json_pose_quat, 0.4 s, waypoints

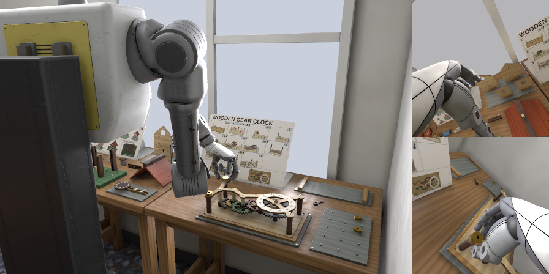R 537 -207 97, 0 0 -100, 0 -100 0, 29, tips 15 28 134, 25 73 135, 6 73 135, -11 44 70. L 649 204 369, 0 0 -100, -100 0 0, 104, tips 9 10 133, 25 -112 135, 6 -113 135, -11 -113 131. Base. Camera -565 -525 607, 90 32 -29, 33 -94 -2
{"right": {"position": [0.537, -0.207, 0.097], "rotation": [0.001, -1.000, -0.002, 0.000], "gripper": 0.029, "thumb": [0.015, 0.028, 0.134], "index": [0.025, 0.073, 0.135], "middle": [0.006, 0.073, 0.135], "ring": [-0.011, 0.044, 0.070]}, "left": {"position": [0.649, 0.204, 0.369], "rotation": [0.001, 0.707, -0.707, -0.001], "gripper": 0.104, "thumb": [0.009, 0.010, 0.133], "index": [0.025, -0.112, 0.135], "middle": [0.006, -0.113, 0.135], "ring": [-0.011, -0.113, 0.131]}, "base": [0.000, 0.000, 0.000]}

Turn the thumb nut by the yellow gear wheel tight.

{"right": {"position": [0.537, -0.210, 0.097], "rotation": [0.004, -0.913, -0.407, -0.002], "gripper": 0.030, "thumb": [0.014, 0.027, 0.134]}, "left": {"position": [0.649, 0.203, 0.370]}}
